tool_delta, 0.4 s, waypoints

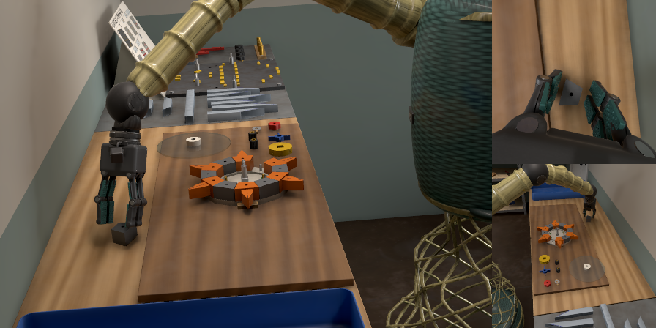R -296 649 1418, -13 93 -36, -94 0 33, 52. Camera 704, -2 36 93, 100 6 0

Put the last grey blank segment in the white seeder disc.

R496500508500501500500
